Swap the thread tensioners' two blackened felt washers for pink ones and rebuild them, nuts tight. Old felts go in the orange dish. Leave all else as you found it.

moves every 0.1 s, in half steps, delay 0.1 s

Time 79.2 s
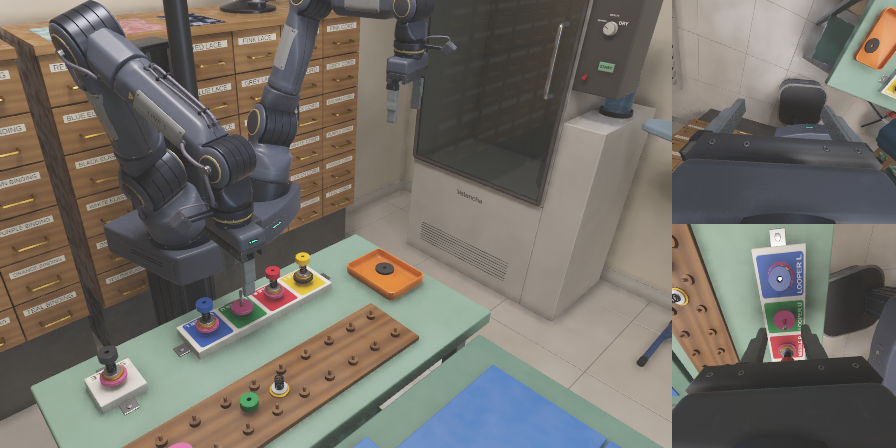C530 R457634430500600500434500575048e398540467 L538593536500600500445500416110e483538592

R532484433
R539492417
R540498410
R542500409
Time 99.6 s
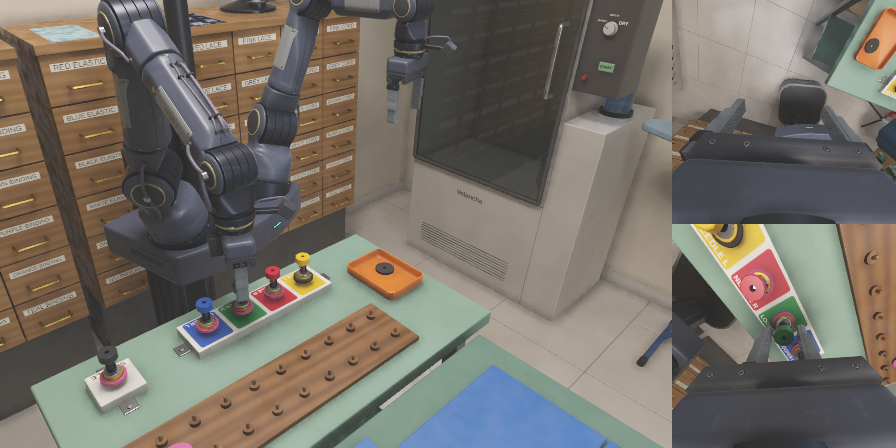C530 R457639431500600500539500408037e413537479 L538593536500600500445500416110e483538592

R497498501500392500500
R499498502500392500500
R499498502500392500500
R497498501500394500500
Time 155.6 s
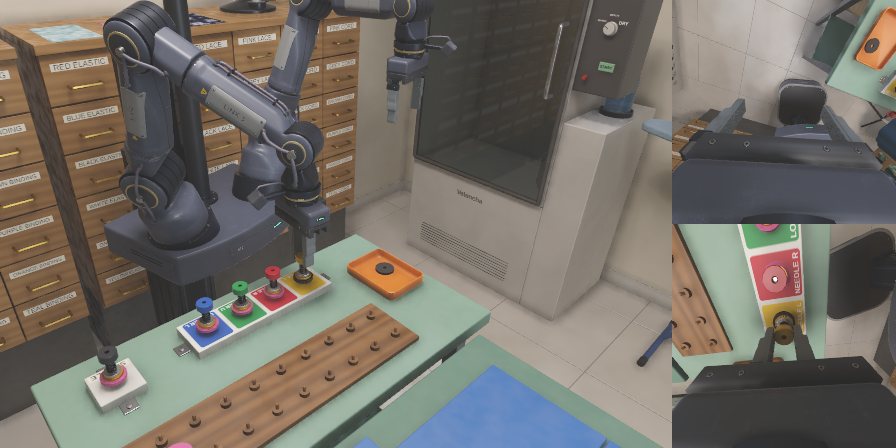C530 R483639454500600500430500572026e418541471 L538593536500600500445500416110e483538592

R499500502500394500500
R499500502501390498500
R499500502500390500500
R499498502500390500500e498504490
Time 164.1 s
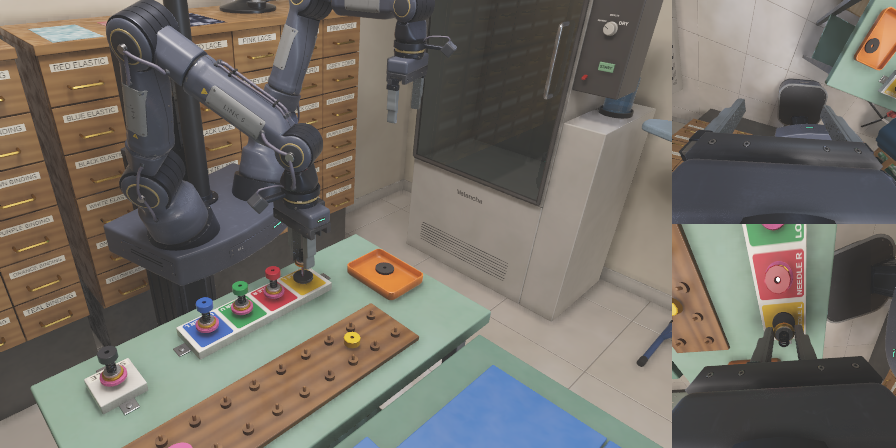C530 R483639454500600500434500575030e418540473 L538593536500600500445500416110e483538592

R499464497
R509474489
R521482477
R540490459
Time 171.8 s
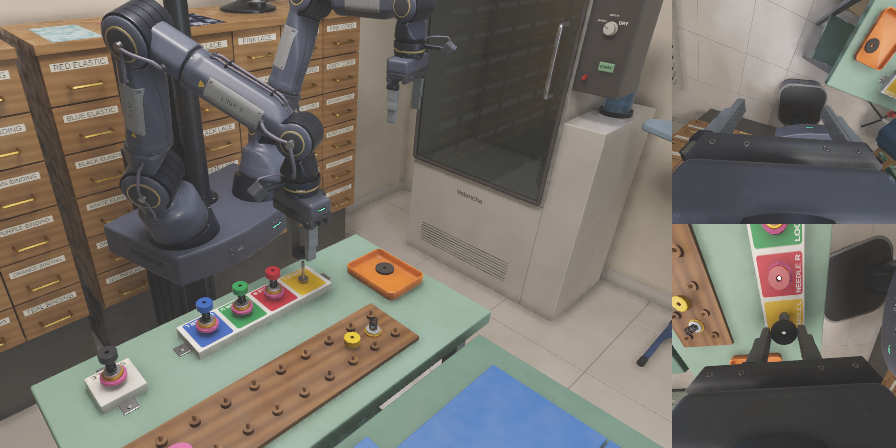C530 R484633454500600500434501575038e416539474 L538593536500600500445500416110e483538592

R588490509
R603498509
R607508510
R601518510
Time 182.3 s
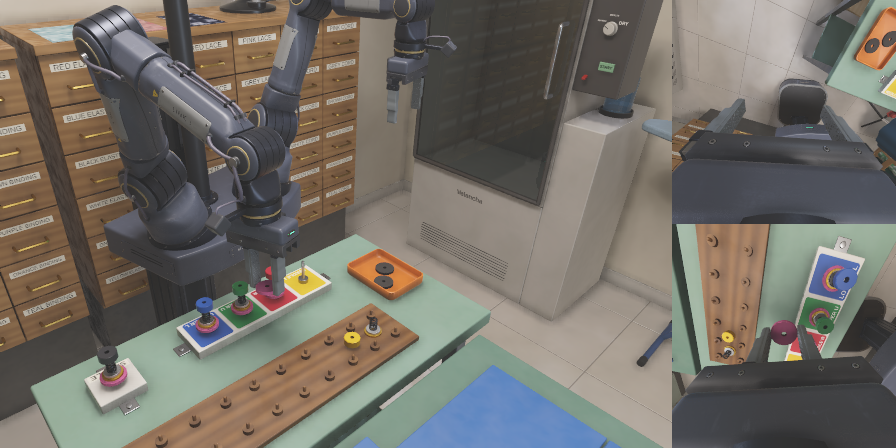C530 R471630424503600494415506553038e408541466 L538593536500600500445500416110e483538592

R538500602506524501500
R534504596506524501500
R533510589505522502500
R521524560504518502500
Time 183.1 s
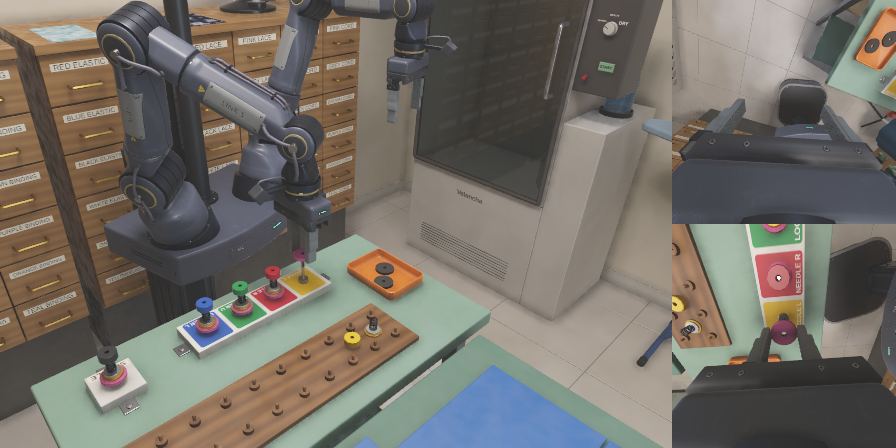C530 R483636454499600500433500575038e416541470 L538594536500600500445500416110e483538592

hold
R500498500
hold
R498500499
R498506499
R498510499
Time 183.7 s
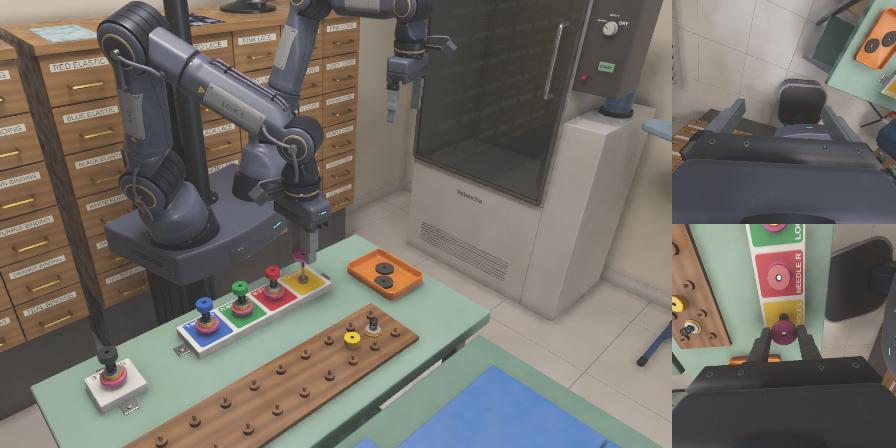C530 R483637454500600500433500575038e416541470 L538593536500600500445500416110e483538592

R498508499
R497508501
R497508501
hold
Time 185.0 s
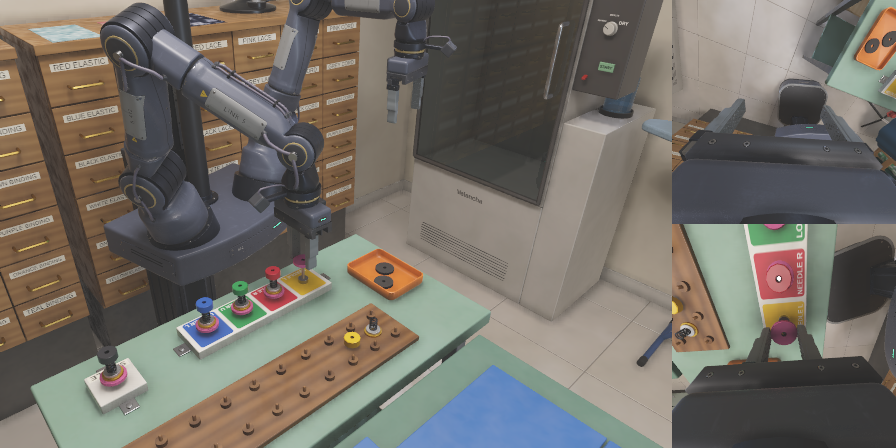C530 R483640454500600500433500575038e417541469 L538593536500600500445500416110e483538592

hold
R500516500
R500534500
R497540501
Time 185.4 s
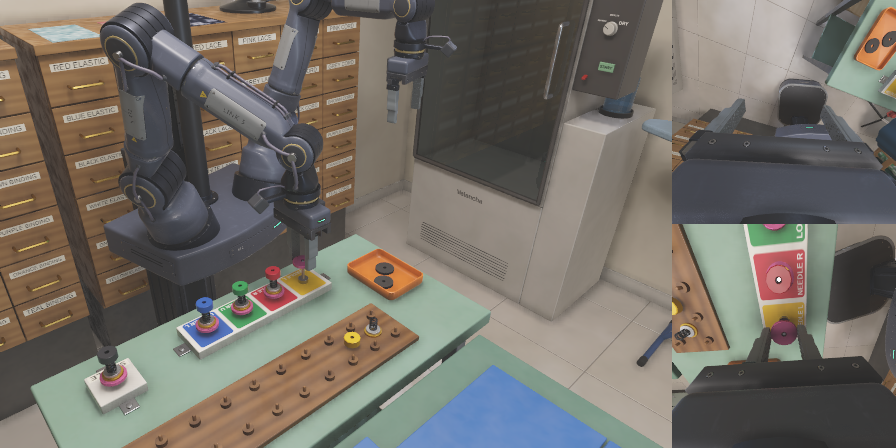C530 R483641454500600500433500575038e418541469 L538593536500600500445500416110e483538592

R497534501501500498510
R497520501
hold
hold
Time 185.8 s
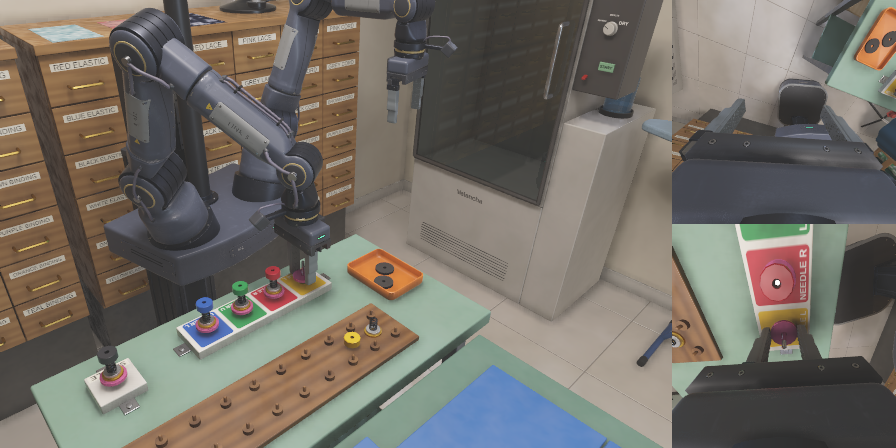C530 R483648454500600500433500575038e421543468 L538593536500600500445500416110e483538592

hold
hold
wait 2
R499476502
R499450502
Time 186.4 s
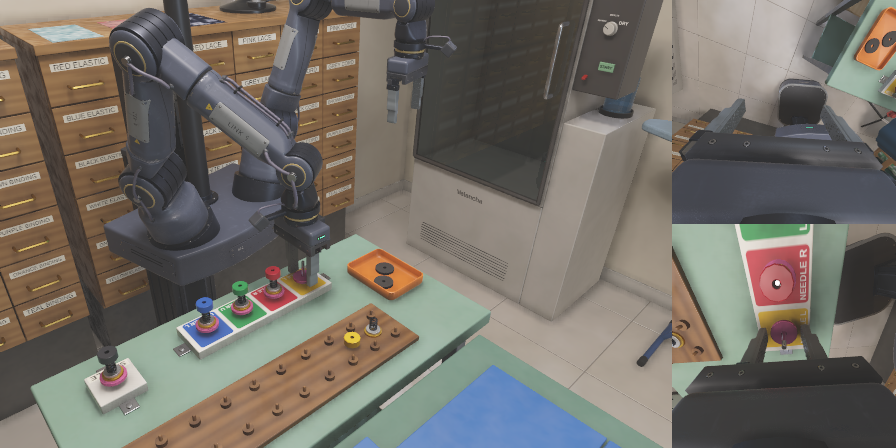C530 R483648454500600500433500575048e421543468 L538593536500600500445500416110e483538592

R497434501
R501432498500500500494
R515446485
R532466468
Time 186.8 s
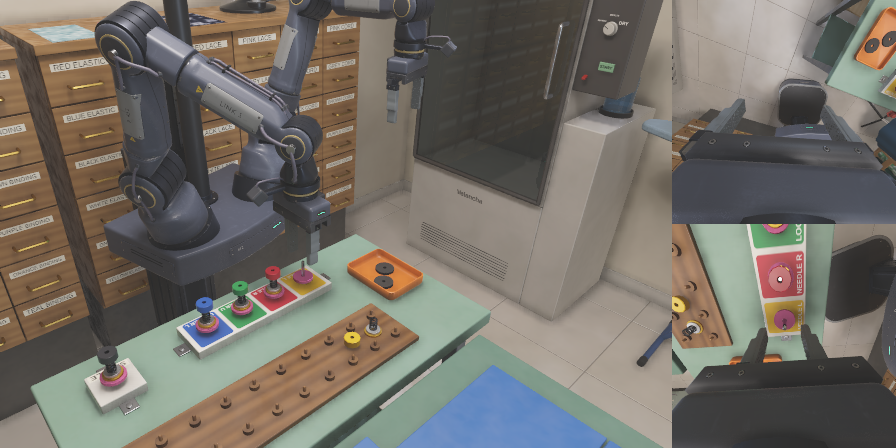C530 R484634453501600500433500575048e415541470 L538593536500600500445500416110e483538592

R550484448
R563492432
R567498429
R567500429
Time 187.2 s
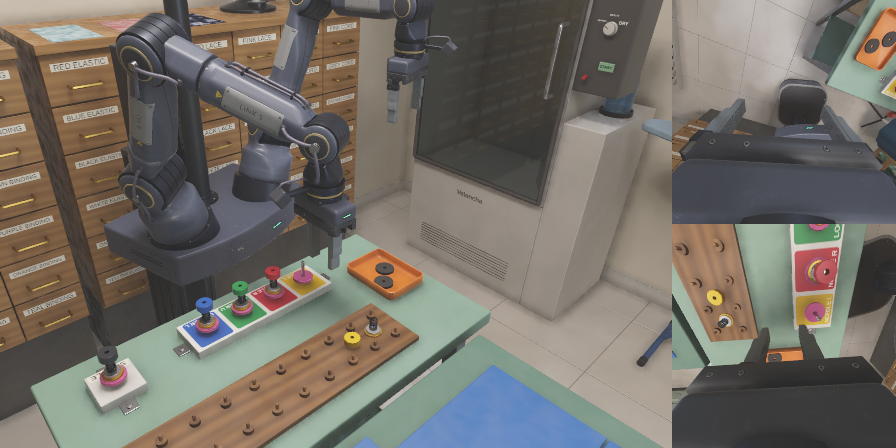C530 R495631441500600501433499575042e424544466 L538594536500600500445500416110e483538592

R567504429
R563512432
R554528443
R545544452
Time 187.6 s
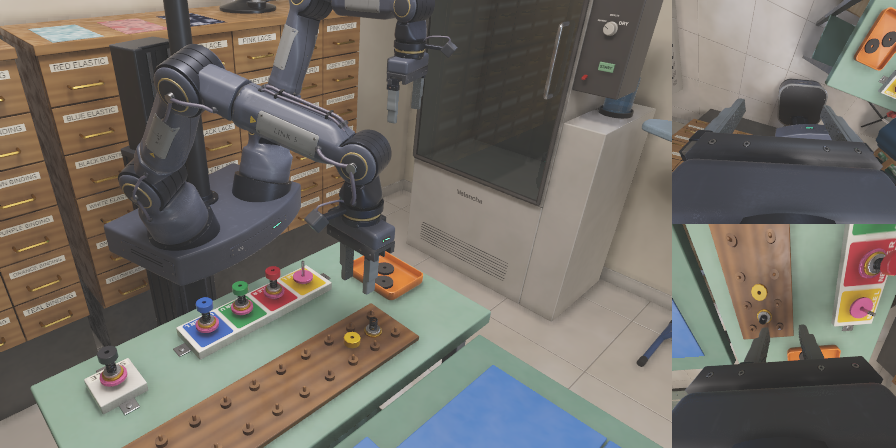C530 R510633426500600501433499575042e439555460 L538593536500600500445500416110e483538592

R528552471
R512548488
R502528496
R498508499
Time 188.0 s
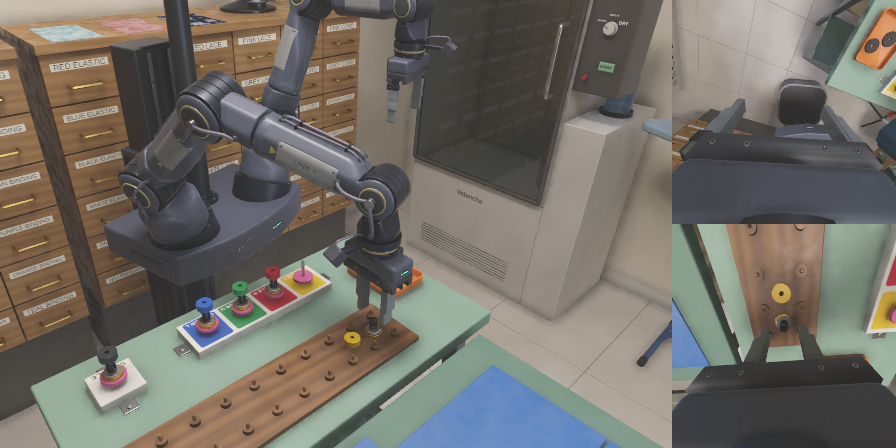C530 R515644420500600501433500575042e448564455 L538593536500600500445500416110e483538592

hold
hold
R499514502
R499532502
R499538502
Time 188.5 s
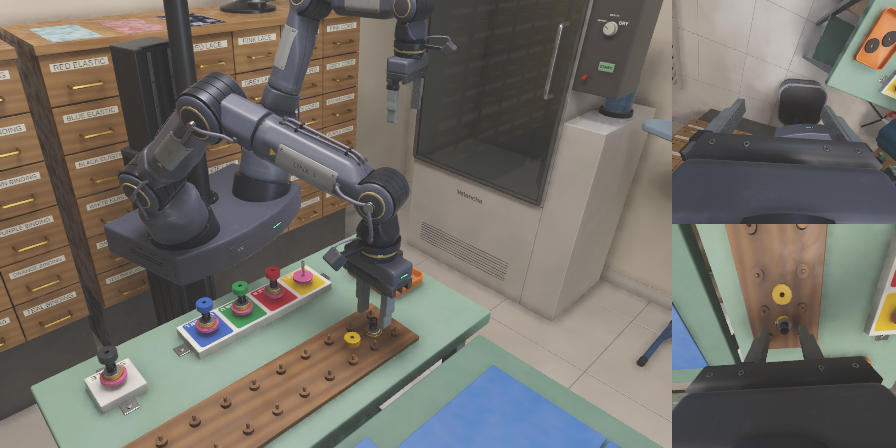C530 R515646420500600500433500575042e448565455 L538593536500600500445500416110e483538592

R499534502
R497520501
hold
hold
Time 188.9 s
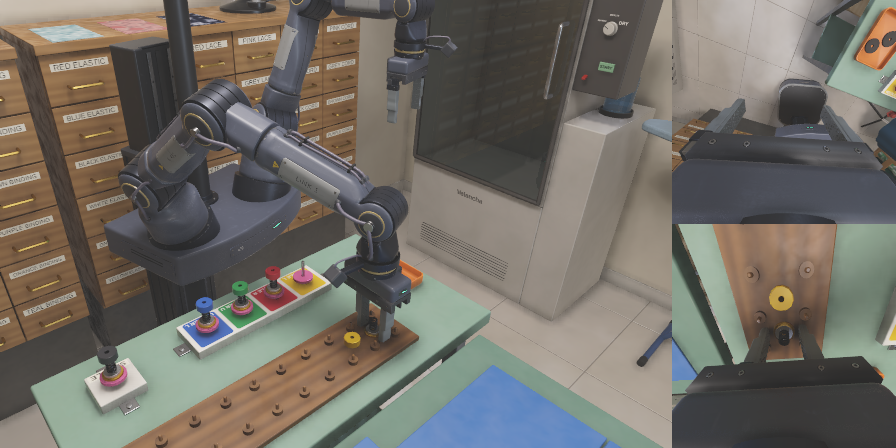C530 R515653420500600500433500575042e449567454 L538593536500600500445500416110e483538592

R499498502498502499478
R499498502
R497498501500500500500
R497498501
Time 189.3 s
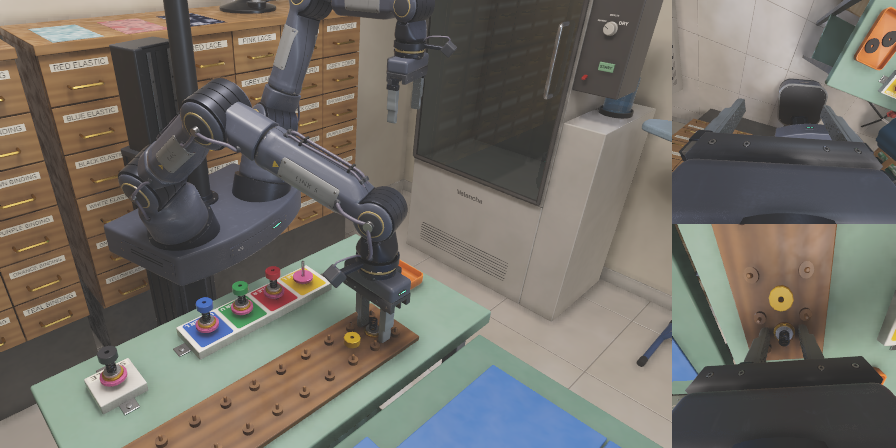C530 R515653420500600500434501575042e449567454 L538593536500600500445500416110e483538592

hold
hold
hold
hold
R499476502e502494510
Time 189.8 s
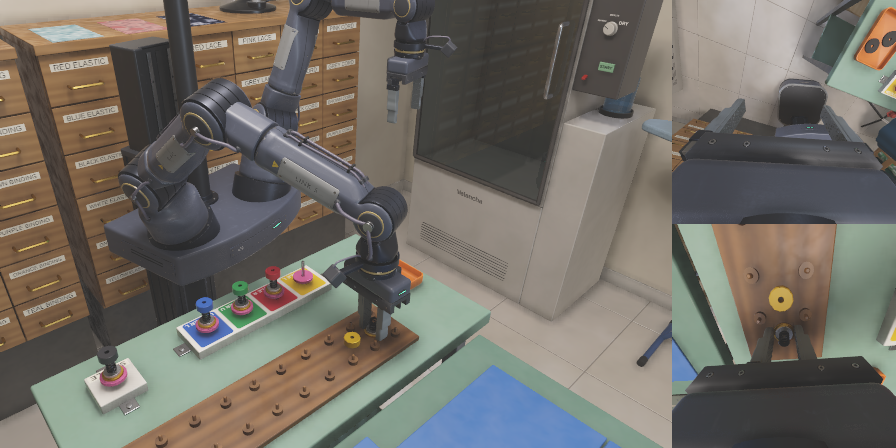C530 R515653420500600500434500575030e449567454 L538593536500600500445500416110e483538592

R497452501
R496436505
R492432508
R484440517
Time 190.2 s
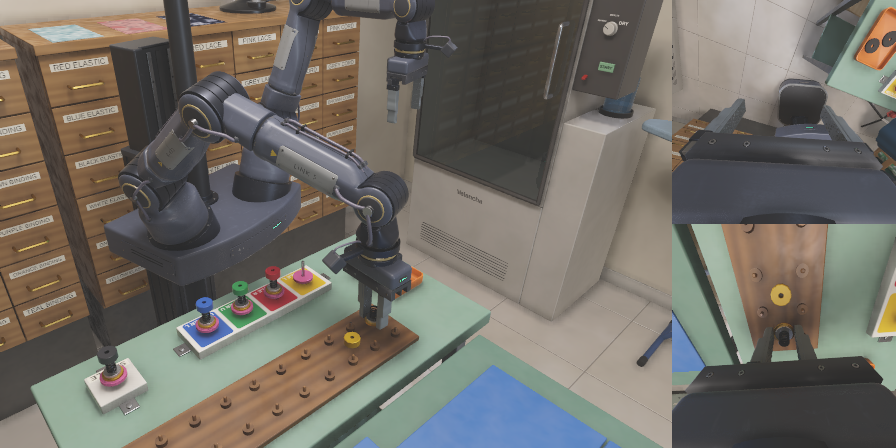C530 R515645421500600500434500575030e448564456 L538593536500600500445500416110e483538592

R473454527
R459470543
R446482557
R436492566
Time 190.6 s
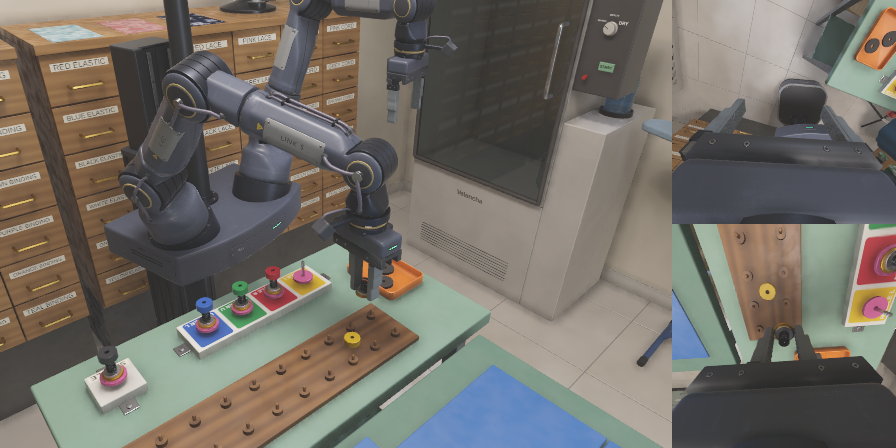C530 R510634426501600500434501575030e441556460 L538593536500600500445500416110e483538592

R428498573
R429500576
R433500571
R438504565
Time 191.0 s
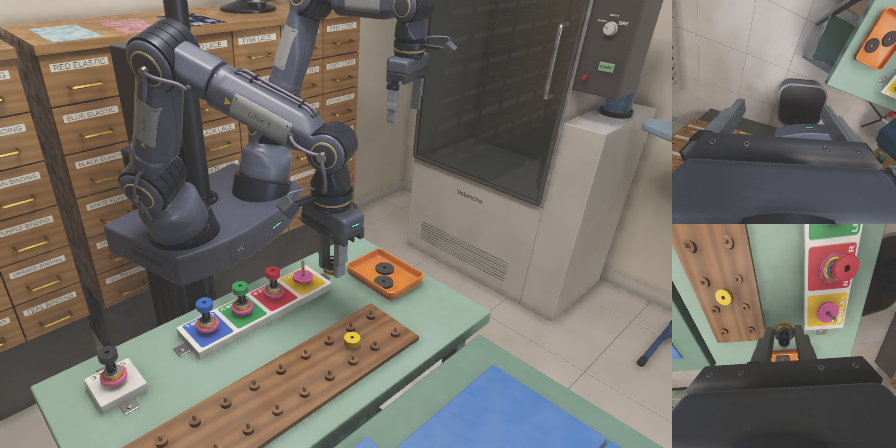C530 R495634441501600499434501575030e426545466 L538593536500600500445500416110e483538592

R447508555
R463510538
R479512522
R491508511
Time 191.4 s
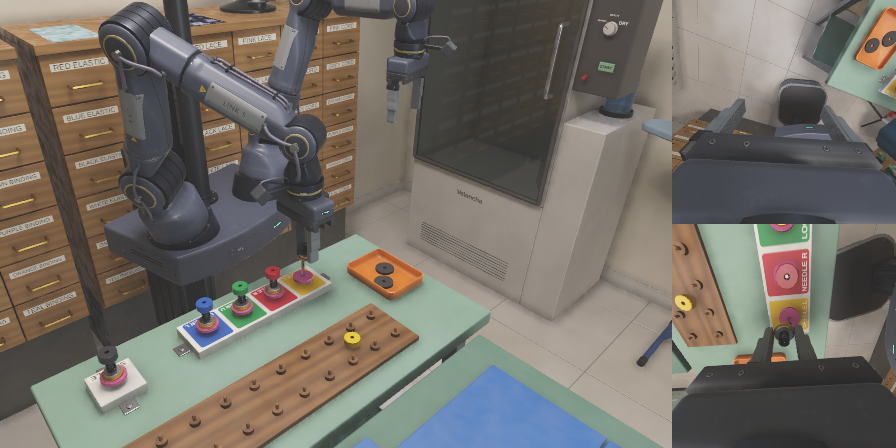C530 R484636453501600500434501575030e416541470 L538593536500600500445500416110e483538592

hold
hold
R498502499
R498508499
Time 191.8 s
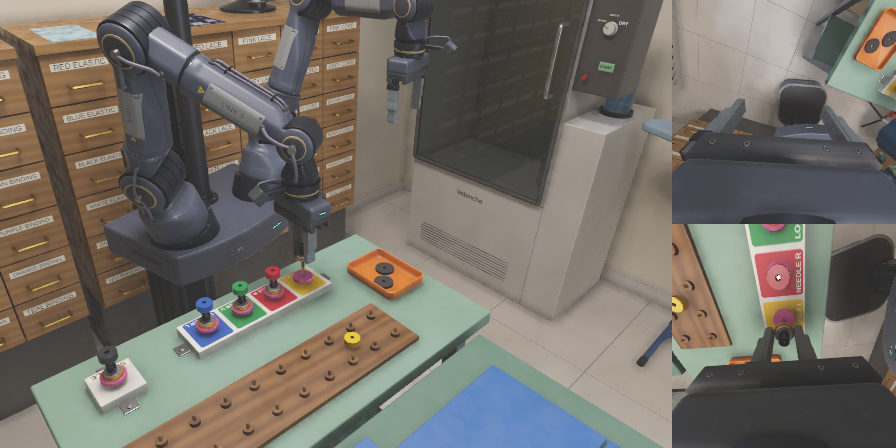C530 R483637454500600500434500575030e416541470 L538593536500600500445500416110e483538592

R497510501
R497508501
R497506501
R497506501
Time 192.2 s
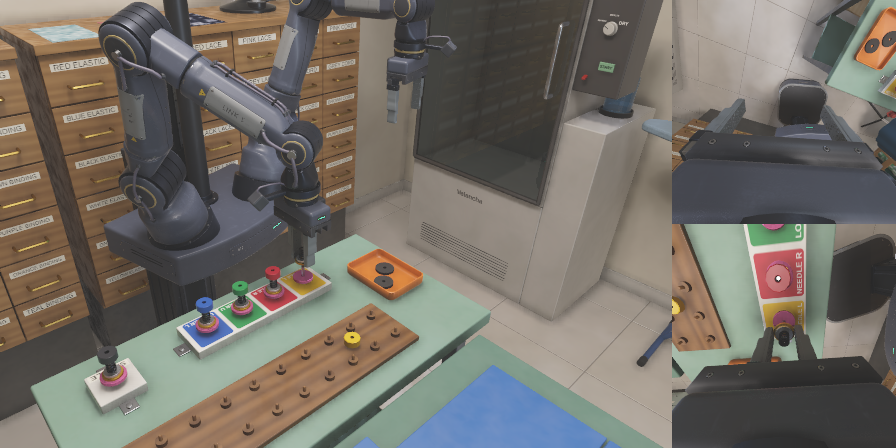C530 R483639454500600500434500575030e417541470 L538593536500600500445500416110e483538592

hold
hold
hold
R500514500
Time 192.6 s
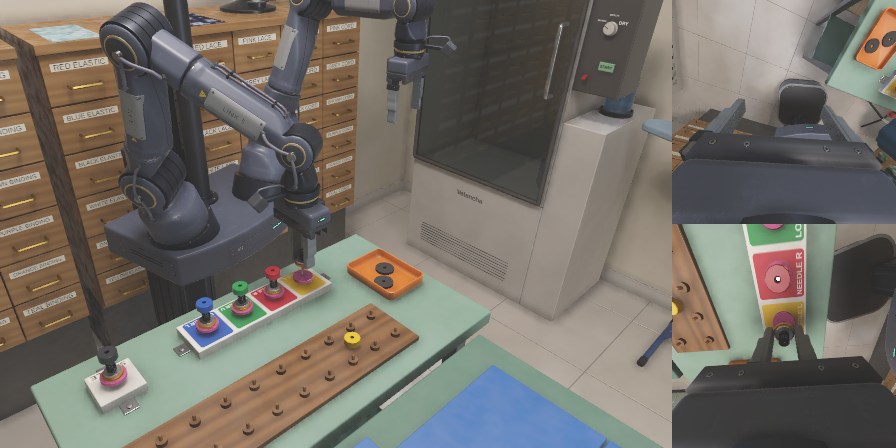C530 R483640454500600500434500575030e417541469 L538593536500600500445500416110e483538592

R500528500
R497532501
R497528501500500500512
R497518501
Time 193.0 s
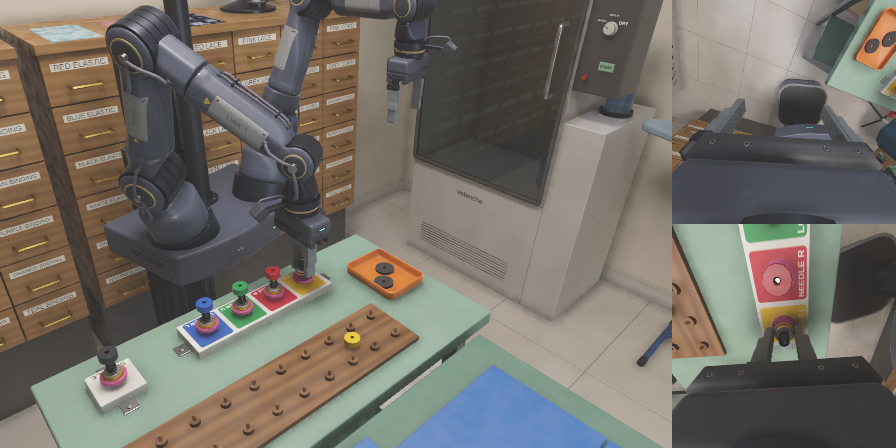C530 R483645454500600500434500575030e420542469 L538593536500600500445500416110e483538592

hold
hold
R499498502
hold
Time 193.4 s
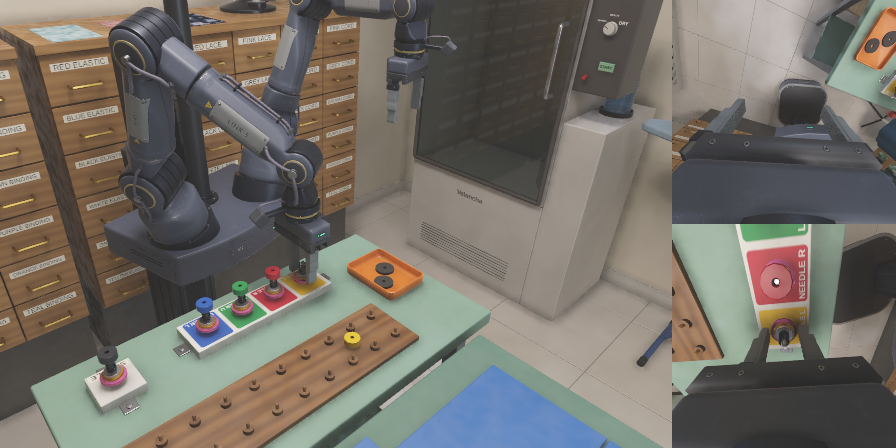C530 R483647454500600500434500575042e421543468 L538593536500600500445500416110e483538592

hold
hold
R499476502
R497454501
R497442501
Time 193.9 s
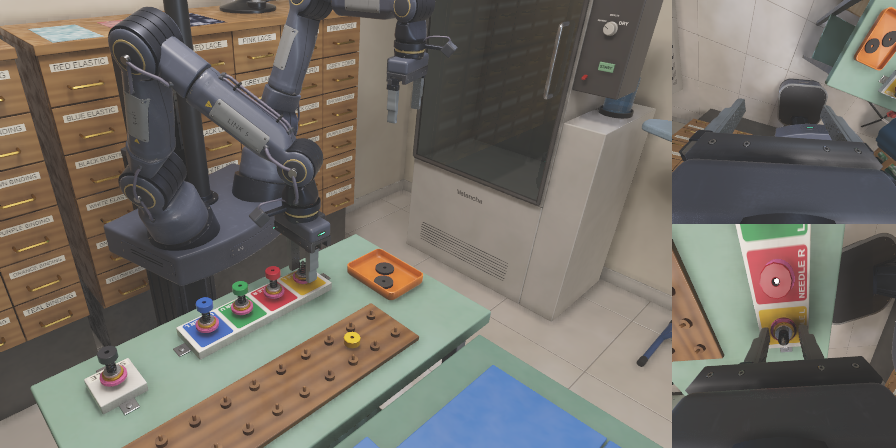C530 R483645454500600500434500575042e420542468 L538594536500600500445500416110e483538592

R502440496
R512450479
R521468457
R535484430
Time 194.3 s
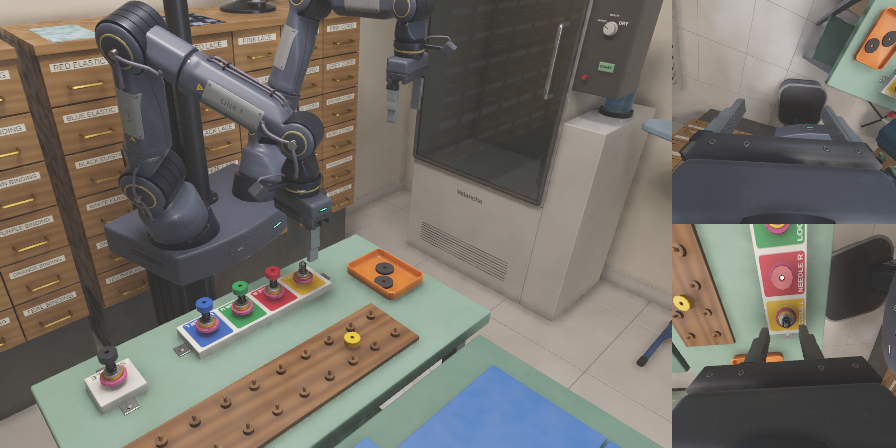C530 R484633452500600500434500575042e416541470 L538593536500600500445500416110e483538592

R545494415
R548498407
R547500409
R546506411
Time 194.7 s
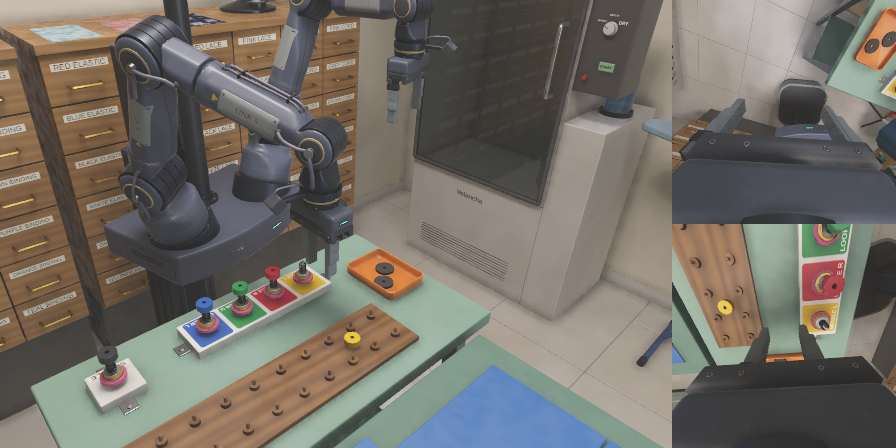C530 R494631435500600500434500575042e426546464 L538594536500600500445500416110e483538592

R544516417
R537536427
R529554445
R517558466
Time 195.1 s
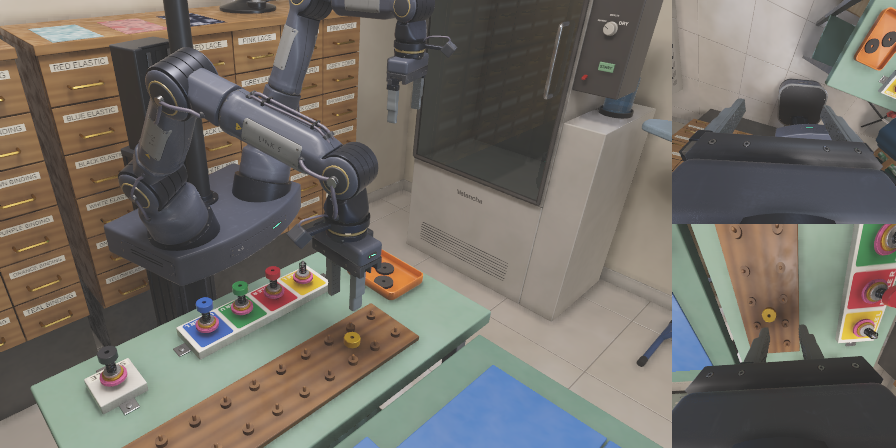C530 R503635417500600501434499575042e438557456 L538593536500600500445500416110e483538592

R507552485
R501530498
hold
hold
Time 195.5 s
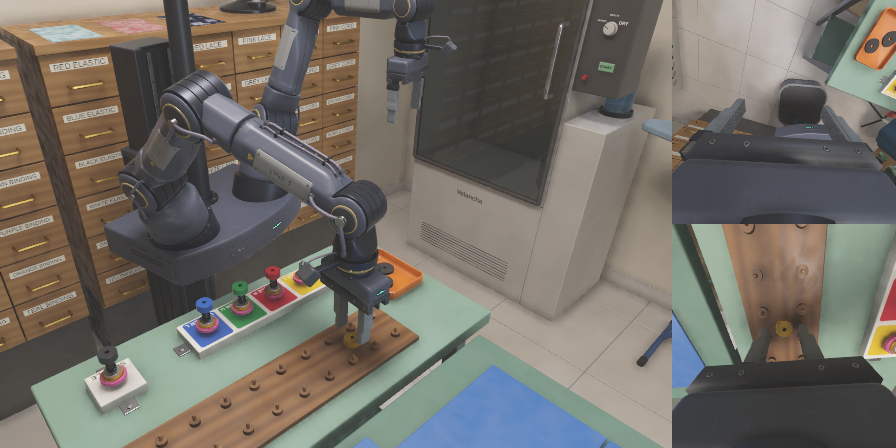C530 R506646412500600500434500575042e443563452 L538593536500600500445500416110e483538592

hold
hold
R497520501
R497540501500500500460
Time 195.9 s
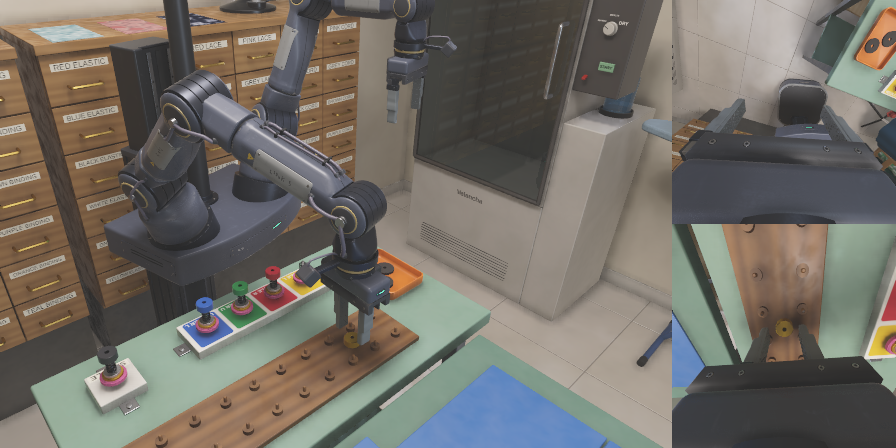C530 R506647412500600500434500575042e443563452 L538593536500600500445500416110e483538592

R500532500500500500460
R499510502500500500460
hold
R497498501500500500464
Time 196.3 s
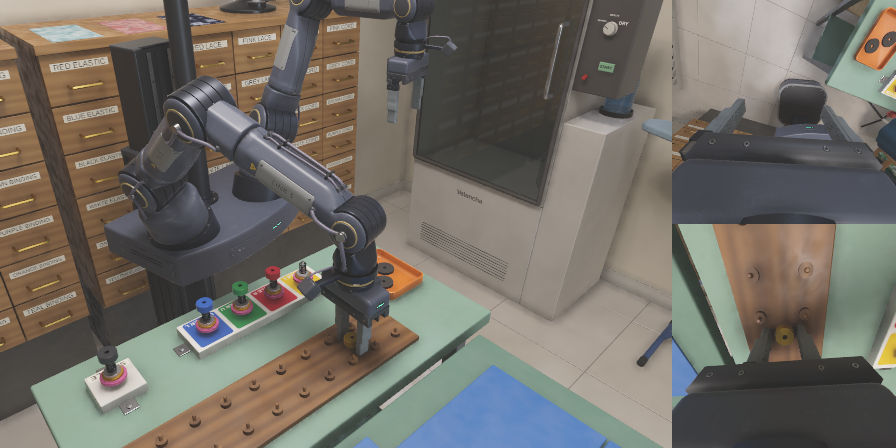C530 R506652412500600500434500575029e444565451 L538593536500600500445500416110e483538592

hold
hold
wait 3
R499478502e502492510
R499454502498494499500
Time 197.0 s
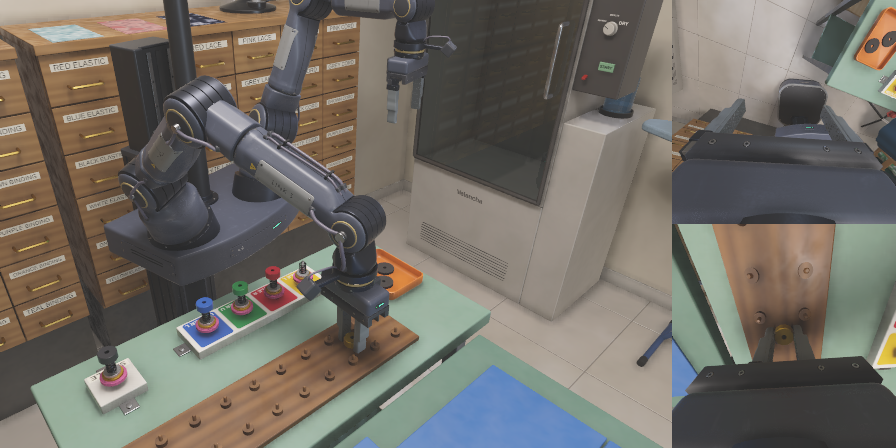C530 R506652412500600500434500575026e444565451 L538593536500600500445500416110e483538592

R497430507498460499500
R490424517500424500500
R481434533502406501500
R470452552502402501500
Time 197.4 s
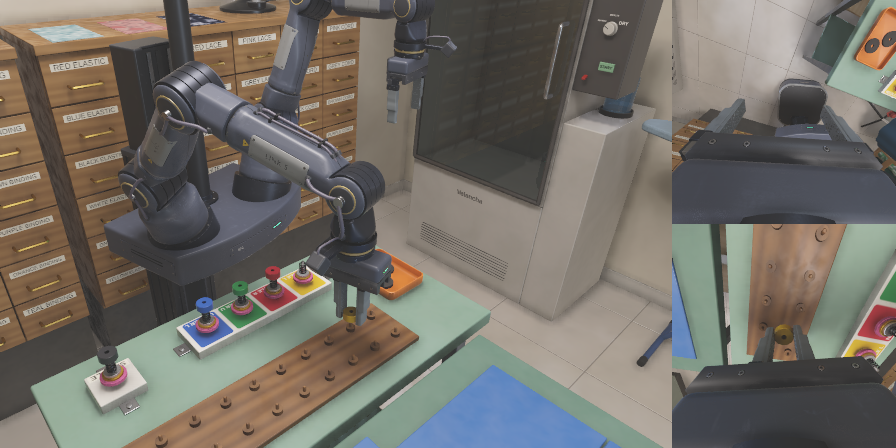C530 R505638414500600500411501545026e440560453 L538593536500600500445500416110e483538592

R459476572500402500500
R454492584500404500500
R450498592500402500500
R450498594500402500500
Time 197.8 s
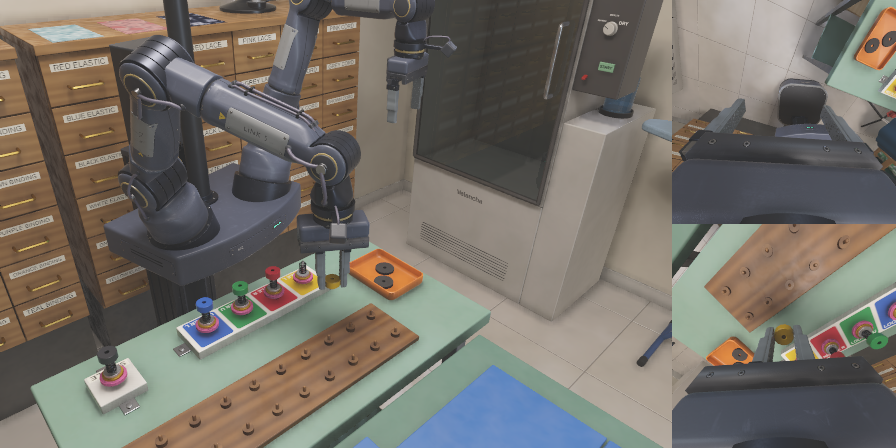C530 R496633430500600500404500474026e428551456 L538593536500600500445500416110e483538592

R450500592500402500500
R454504584502406501500
R462512571501412503500
R473516551500428500500
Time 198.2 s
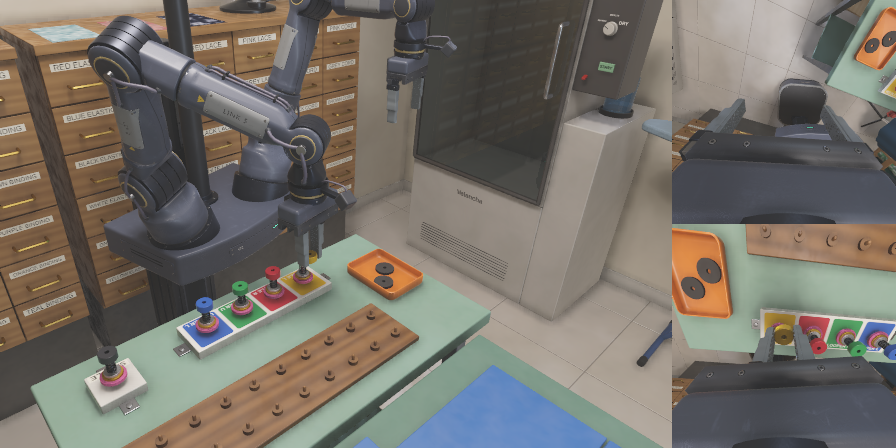C530 R486634449500600500445500417026e415545460 L538593536500600500445500416110e483538592

R483512528500458500500
R493504510
R499498502502498501500
hold
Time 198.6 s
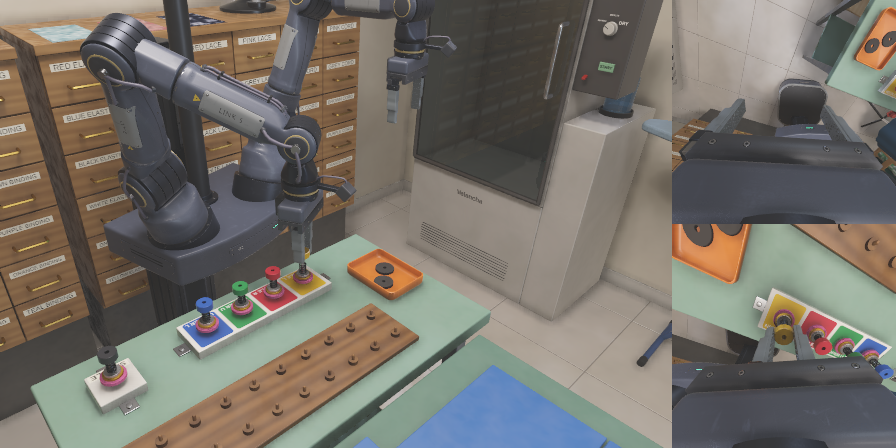C530 R483636454500600500469500405026e412544461 L538593536500600500445500416110e483538592

hold
R499504502
R499510502
R499510502
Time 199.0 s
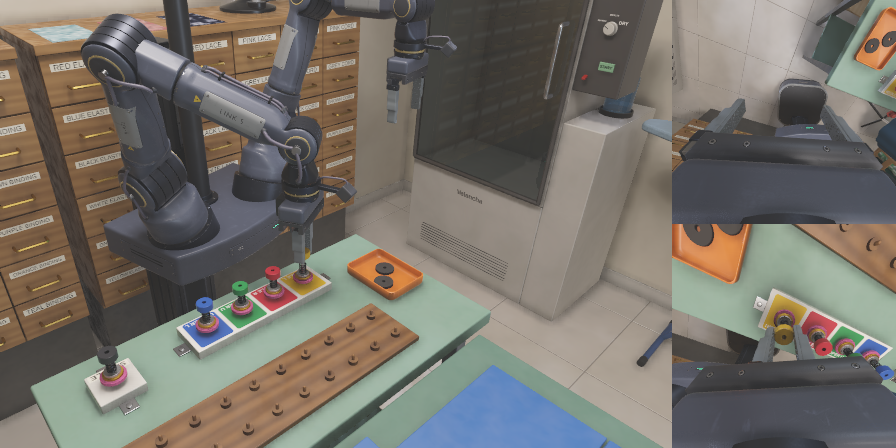C530 R483637454500600500469500405026e413544460 L538593536500600500445500416110e483538592

R497508501
R498506499
R499504502
hold
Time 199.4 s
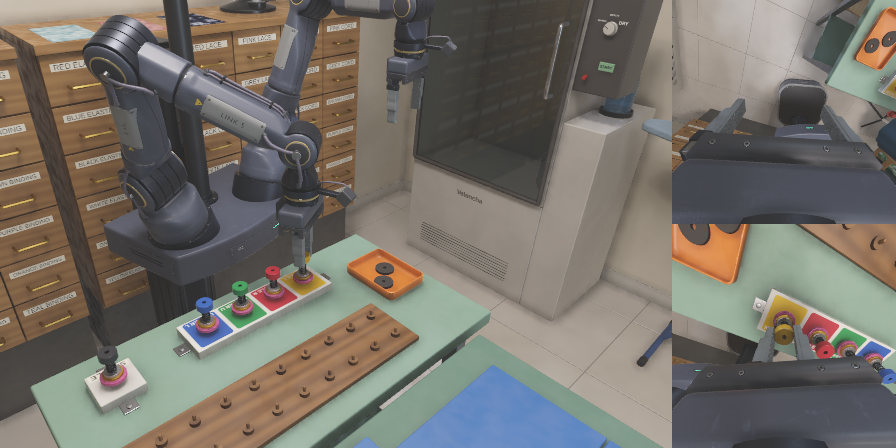C530 R483639454500600500469500405026e413545460 L538593536500600500445500416110e483538592

hold
R499502502498546499500
R499502502498590499500
R499502502500606500500
R499502502500608500500
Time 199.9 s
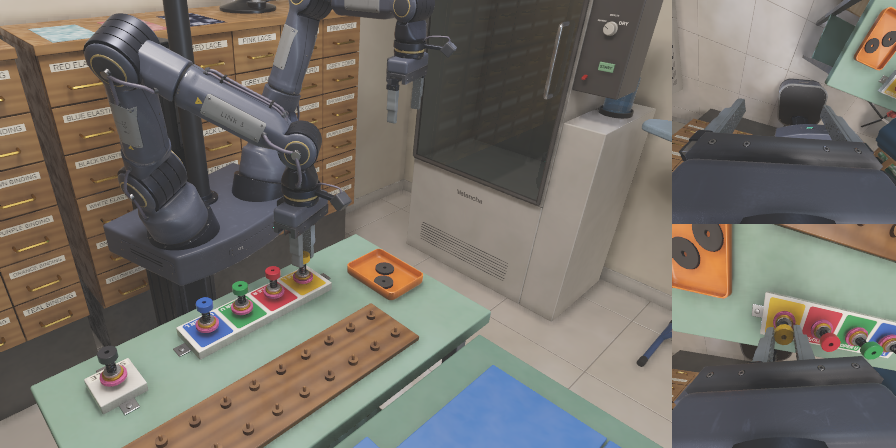C530 R483639454500600500441500419026e414544461 L538593536500600500445500416110e483538592

R499502502500608500500
R499502502500608500500
R499502502500608500500
R499502502500608500500
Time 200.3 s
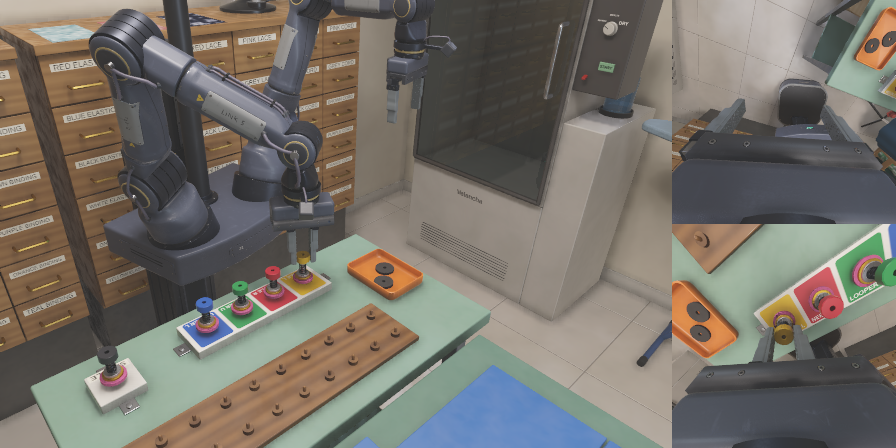C530 R483639454500600500401500486026e415543464 L538593536500600500445500416110e483538592

R499502502500608500500
R499502502500606500500
R499502502500608500500e510494522
R499502502500608500500
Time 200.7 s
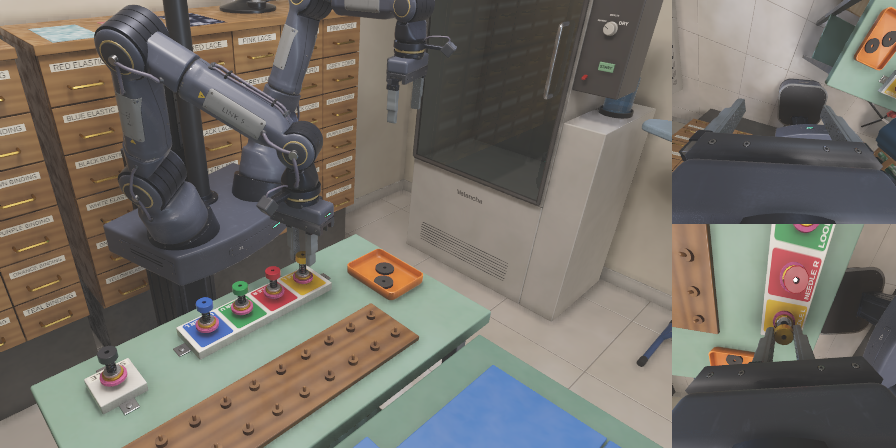C530 R483639454500600500421500562026e416542467 L538593536500600500445500416110e483538592

R499500502500608500500
R500500500500610500500
R500500500500606500500
R500500500498608499500
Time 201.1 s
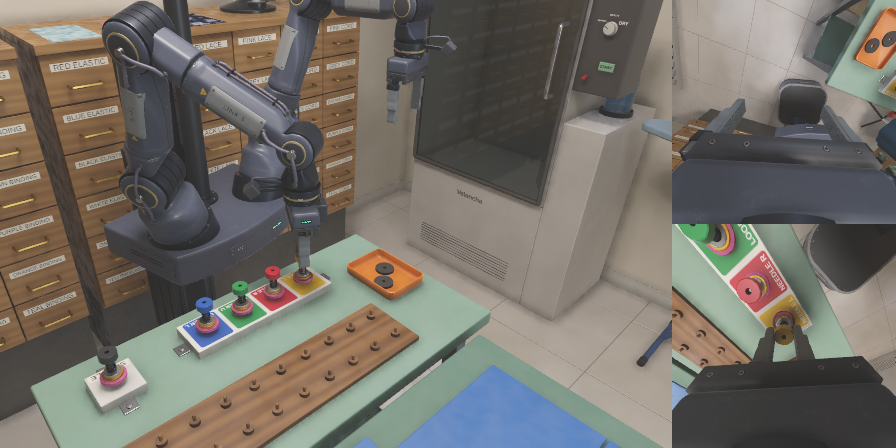C530 R483639454500600500490500599026e418541471 L538593536500600500445500416110e483538592

R500500500498606499500
R500500500500608500500
R500500500500608500500
R500500500498606499500
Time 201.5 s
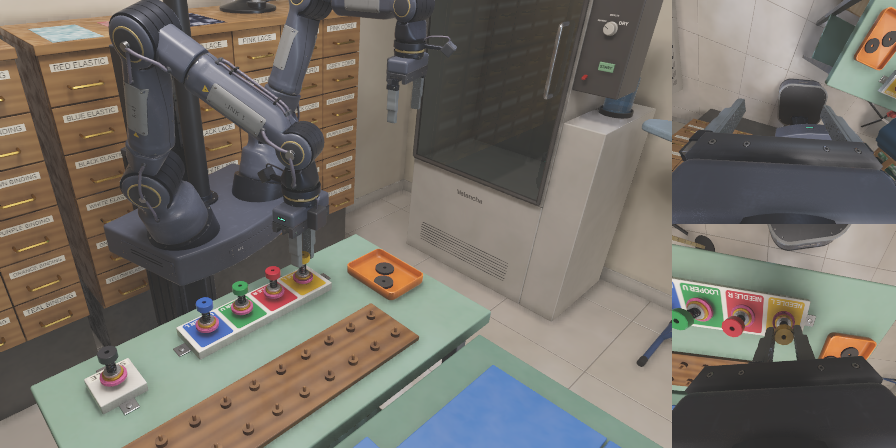C530 R483639454500600500565500576026e420540475 L538593536500600500445500416110e483538592

R500500500498606499500
R500500500500606500500
R500500500500608500500
R500500500500604500500e517496530
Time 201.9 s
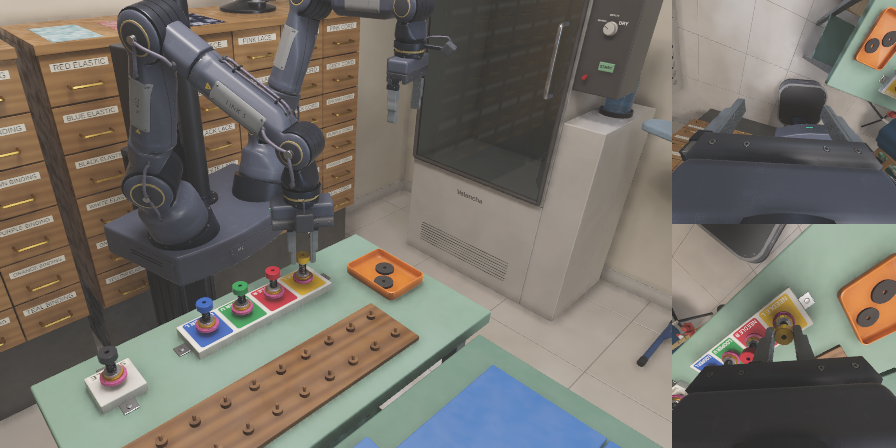C530 R483639454500600500600500507026e422539479 L538593536500600500445500416110e483538592

R500500500500606500500
R500500500500608500500
R500498500500606500500
R500498500500608500500
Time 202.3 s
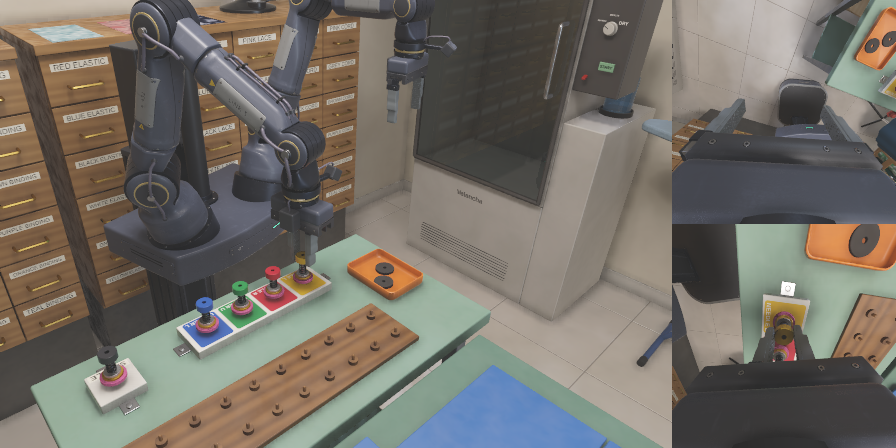C530 R483639454500600500575500434026e425538485 L538593536500600500445500416110e483538592

R500496500500604500500
R500496500500606500500
R499494502500606500500
R499494502500598500500e533508554
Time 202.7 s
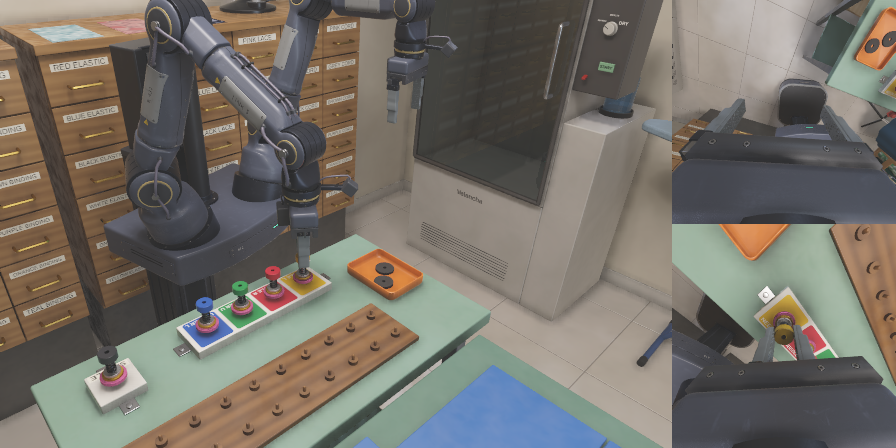C530 R483639454500600500504500400026e429538492 L538593536500600500445500416110e483538592

R499492502500562500500
hold
hold
hold
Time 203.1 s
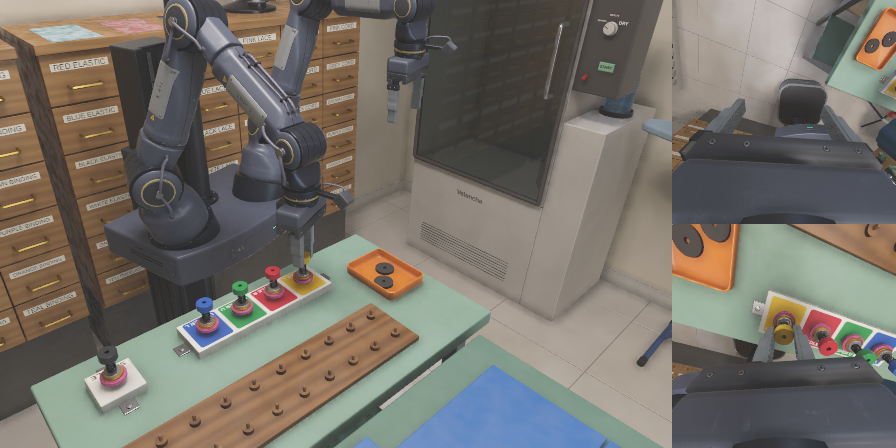C530 R483639454500600500458500409026e434540500 L538593536500600500445500416110e483538592

R499496502e507502510
R499498502500500500511e511504514
Re507504510
hold
